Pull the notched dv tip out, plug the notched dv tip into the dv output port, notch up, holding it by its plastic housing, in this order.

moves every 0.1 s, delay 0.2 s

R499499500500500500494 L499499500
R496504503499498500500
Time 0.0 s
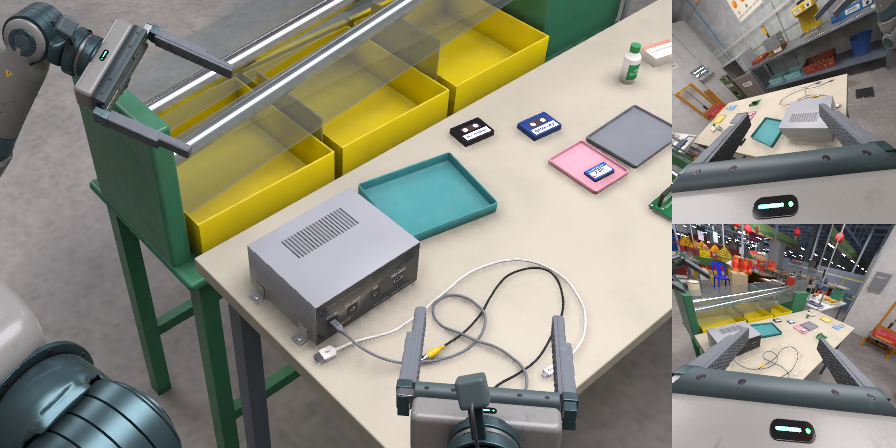C544 R541680399517522596599493484128e518746314 L458690502591530472462535414128e349739510

R492512509497495500486
R486525518495490499500
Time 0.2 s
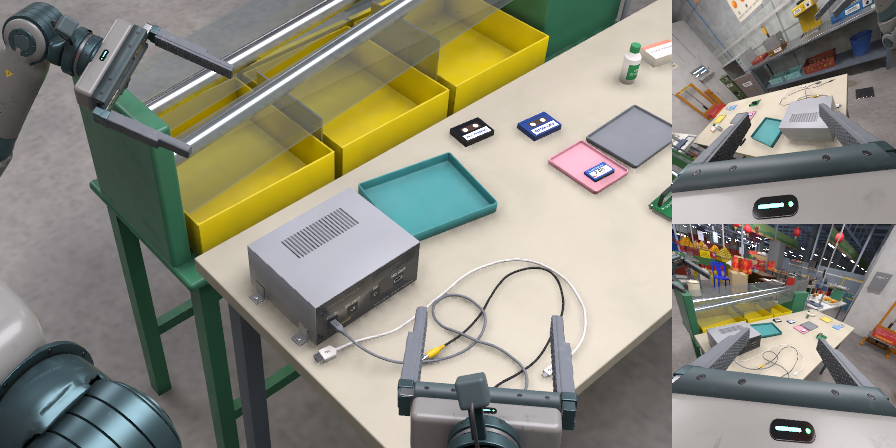C544 R541680399517522596599493484122e518746314 L458690502591530472462535414128e349739510

R481537527493486499488
R477546533491482499500
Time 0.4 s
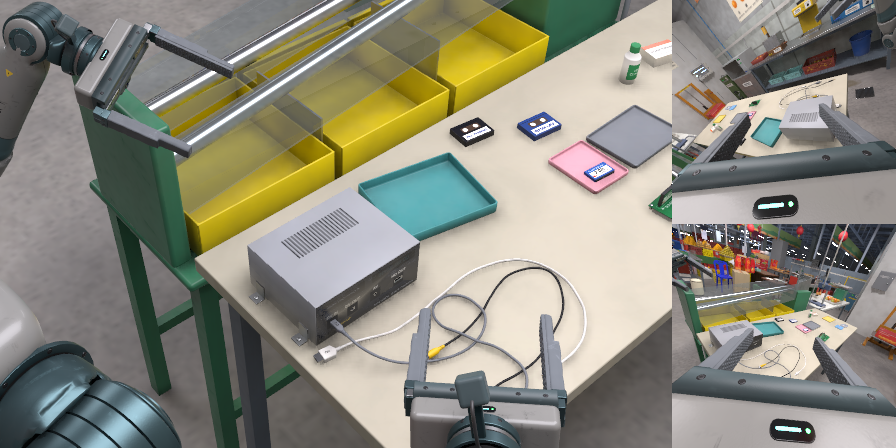C544 R540682401514524596599493487112e518747315 L458690502591530472462535414128e349739510

R475551536490481499489
R475552536490480499500
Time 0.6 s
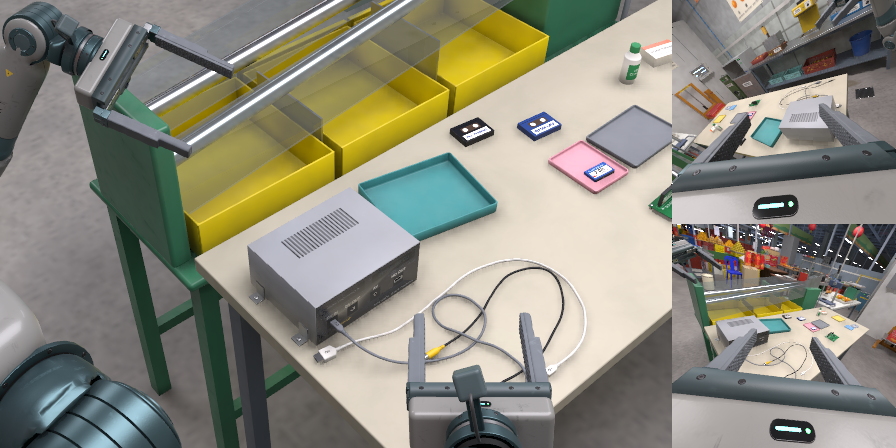C544 R537688405507527596600492496100e517748315 L458690503591530472462535414128e349739510

R474553535490480499489 L498499499
R474553535490480499500
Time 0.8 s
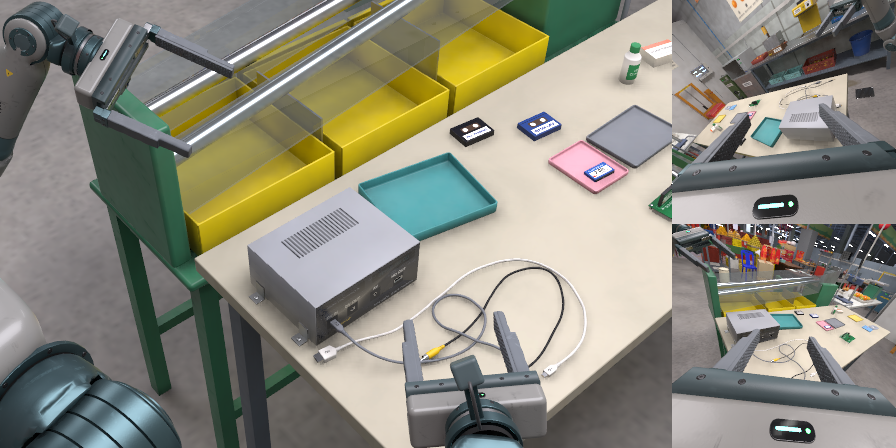C544 R533697411496533594599491507089e515750317 L458690503591530472462535414128e349739510

R474552535489480499489
R474552535489480499500
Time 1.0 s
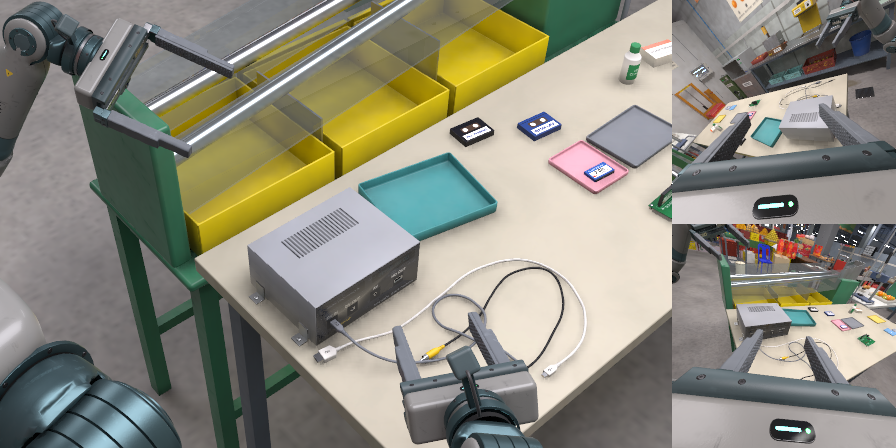C544 R530703415489536592598491516078e514752318 L458690503591530472462535414128e349739510

R473551535489480499489e510501522
R472551535489480499500e510502527
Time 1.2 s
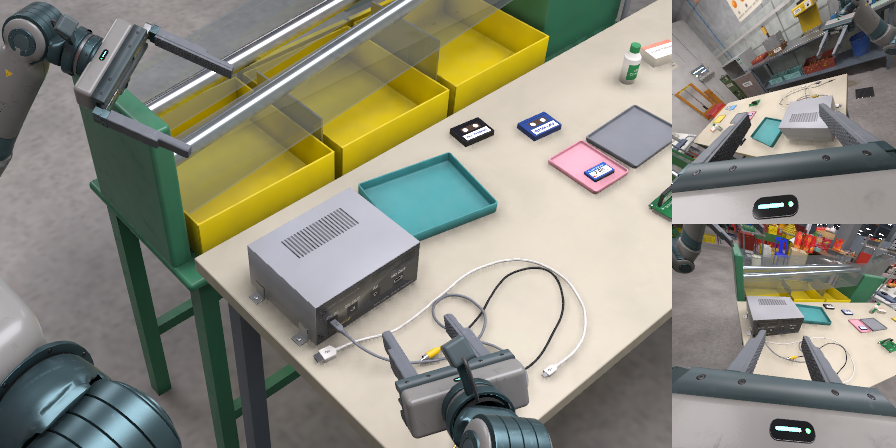C544 R525714422476543587595492530067e514753320 L458690502591530472462535414128e349739510

R472549535490480499490
R472547534490480499500
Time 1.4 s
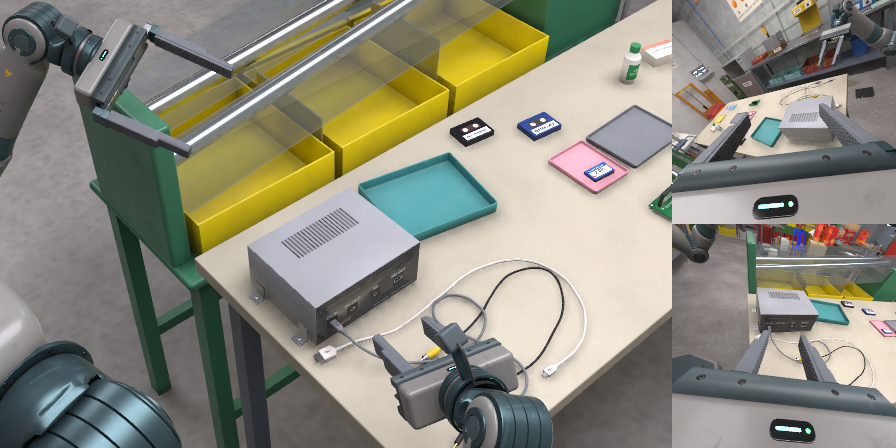C544 R522720427469547583592493538056e516753323 L458690502591530472462535414128e349739510

R472543533490481499490
R474538531492486499500
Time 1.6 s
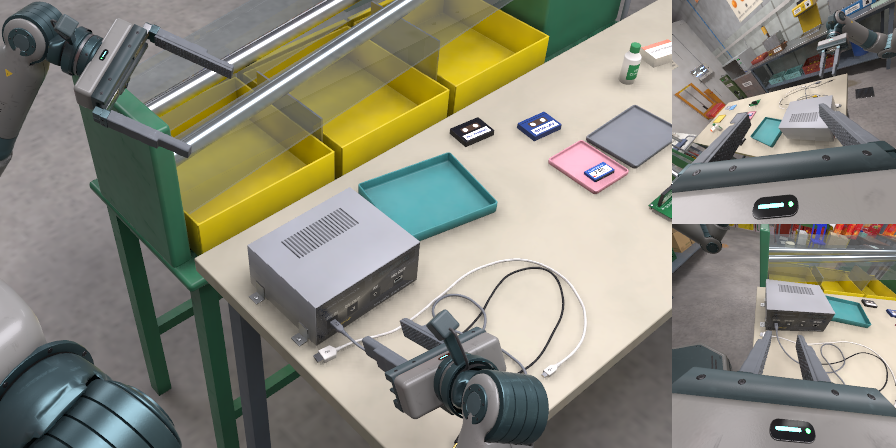C544 R516730434458553574586496551046e517753328 L458690502591530472462535414128e349739510

R476532529495492499494
R478526526
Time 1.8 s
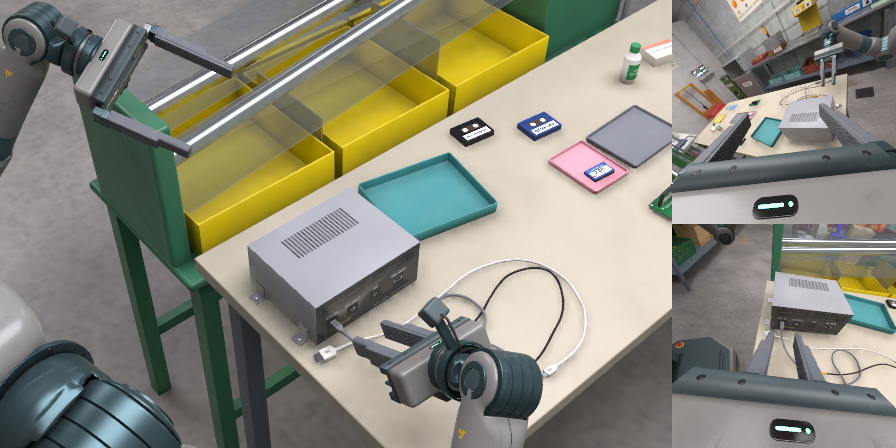C544 R512737439451557566580499560036e519753333 L458690502591530472462535414128e349739510

R481520523500499499496e488514520
R484515519
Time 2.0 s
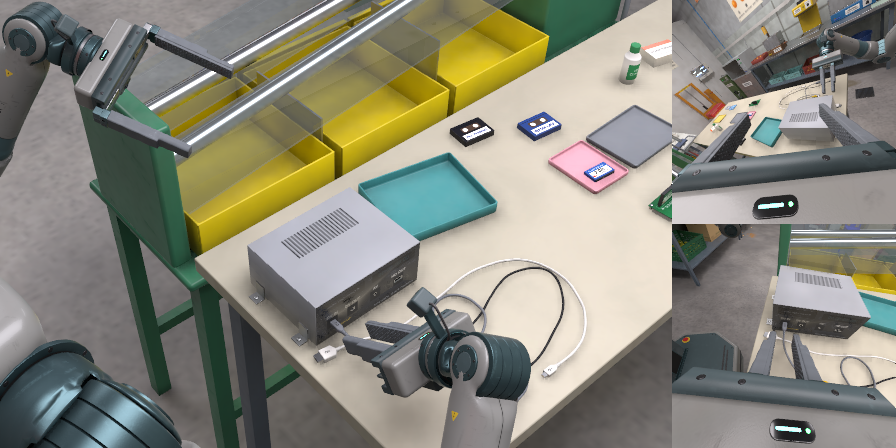C544 R508743444448558562577500564030e519754338 L458690503591530472462535414128e349739510

R487511515
R490508511
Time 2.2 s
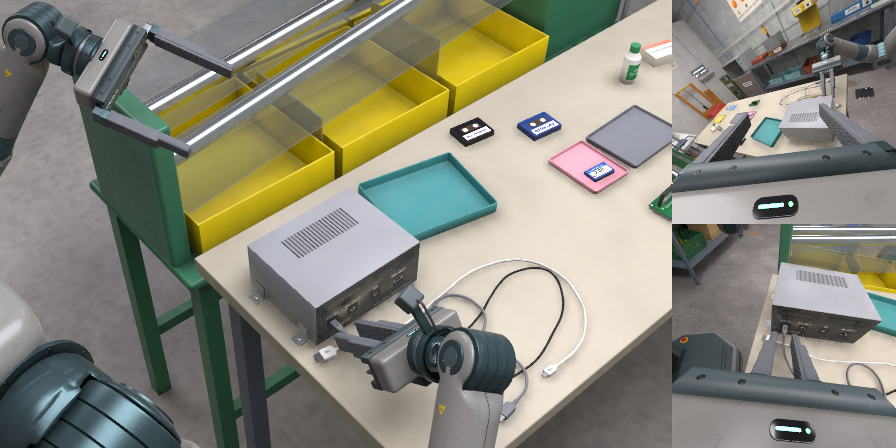C544 R505746448448559562577500564026e518756341 L458690502591530472462535414128e349739510

R493505507
R495503504
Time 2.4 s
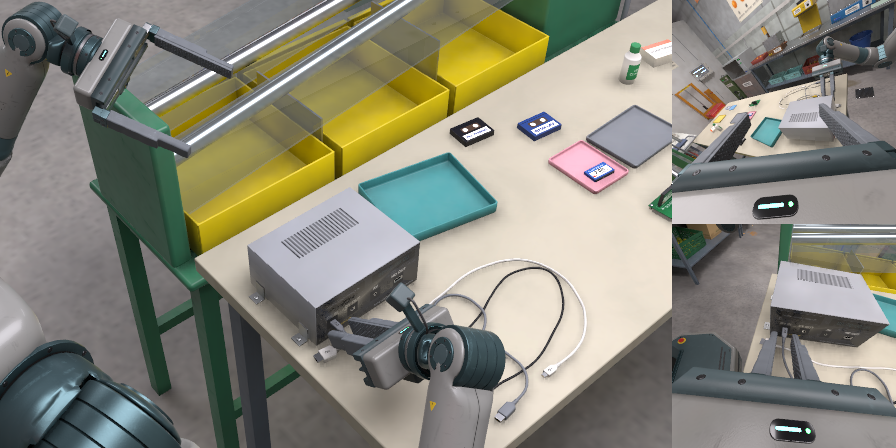C544 R503748450448559562577500564026e516758343 L458690502591530472462535414128e349739510

hold
hold
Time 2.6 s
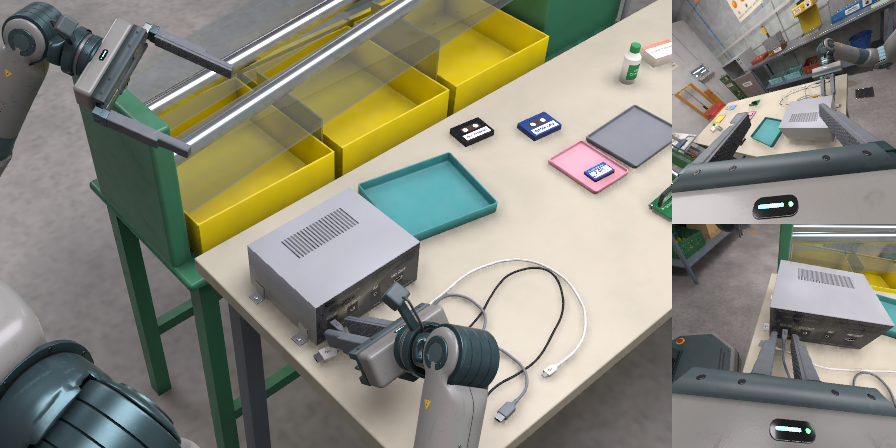C544 R502749451448559562577500564026e515759344 L458690502591530472462535414128e349739510

hold
hold
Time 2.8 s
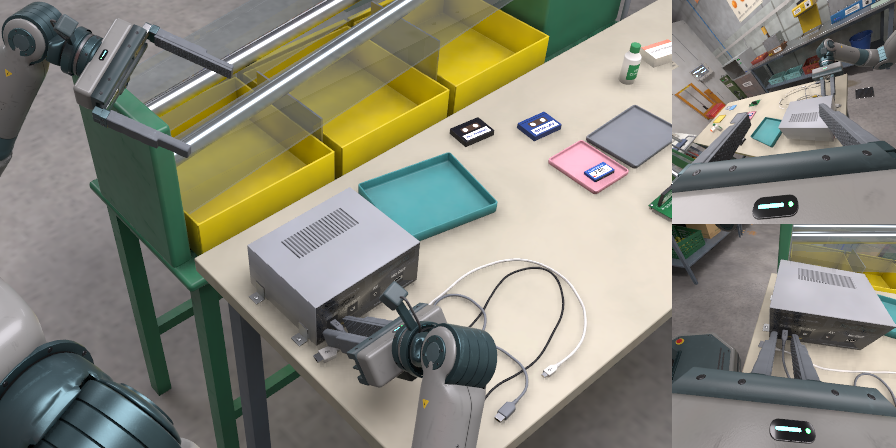C544 R502749452448559562577500564026e515759345 L458690502591530472462535414128e349739510

hold
hold
R499498499
hold
hold
R499498499
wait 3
R500499500
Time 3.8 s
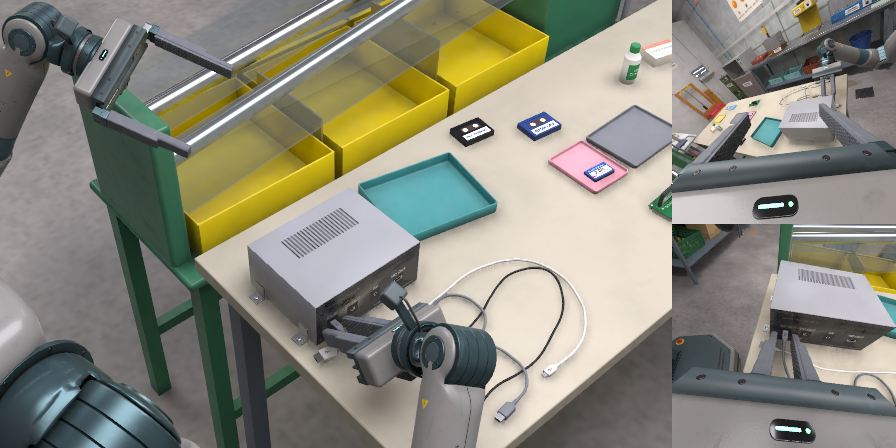C544 R502749452448559562577500564026e515759345 L458690502591530472462535414128e349739510

R500499500500500500474
hold
hold
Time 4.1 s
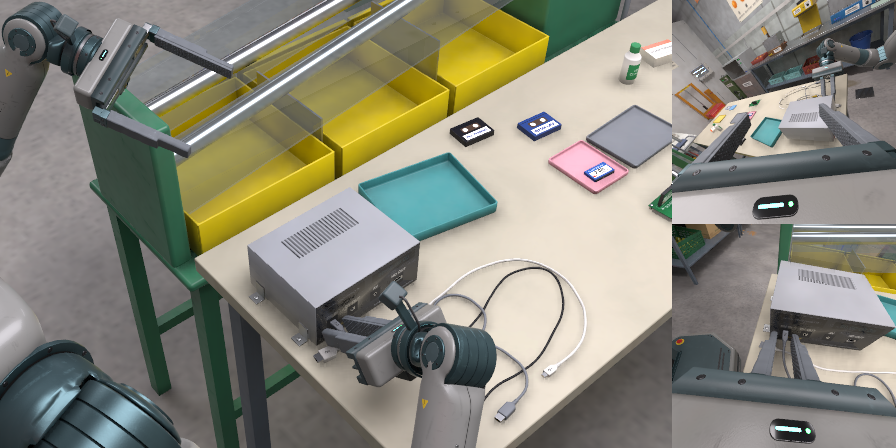C544 R502749452448559562577500564026e515759345 L458690502591530472462535414128e349739510

R500499500
hold
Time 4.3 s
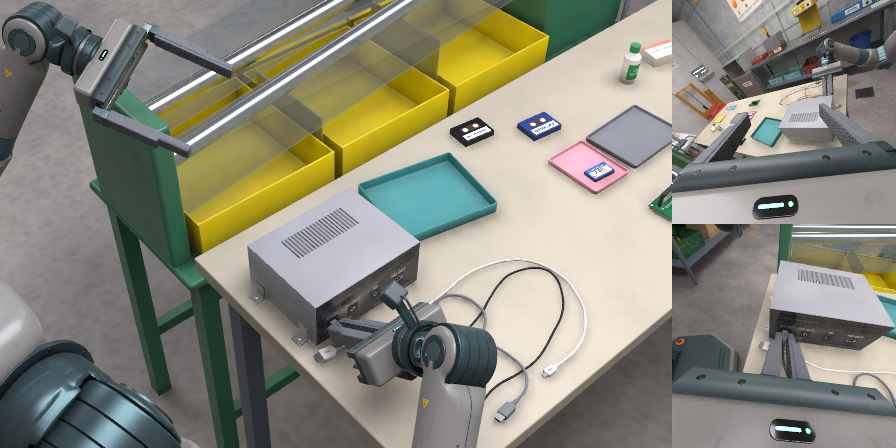C544 R502749452448559562577500564009e515759345 L458690502591530472462535414128e349739510

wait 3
R502499497
R504499495
R506499492
R509499489
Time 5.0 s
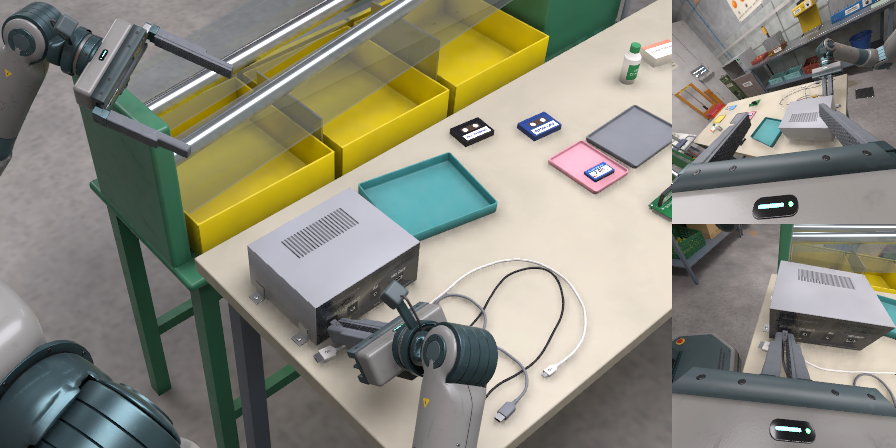C544 R502749452448559562577500564009e515759345 L458690502591530472462535414128e349739510

R511499490
R512499495
